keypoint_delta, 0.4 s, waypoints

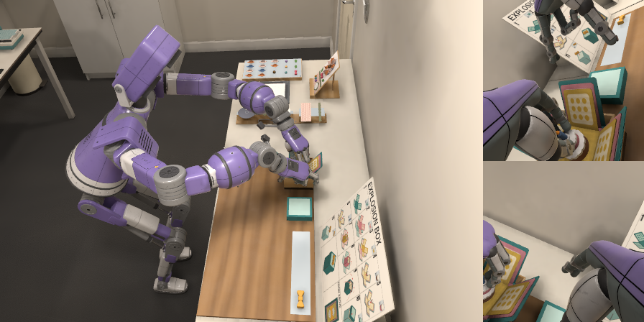R 84 1120 1005, 3 97 25, 99 0 -10, 96, tips 15 -12 123, 23 102 125, 6 106 126, -10 40 66. L 94 1172 1138, 6 100 -7, -60 10 79, 12, tips 15 -38 123, 21 -66 125, 4 -64 124, -10 -40 66. Base. Camera 1269, -7 71 70, 100 10 0

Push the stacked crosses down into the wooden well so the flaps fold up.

R503502499499499500499500500t501500500i500504498m500500500r500500500 L502525500493500507498501500t504500501i500500500m499495503r500500500 B500500500
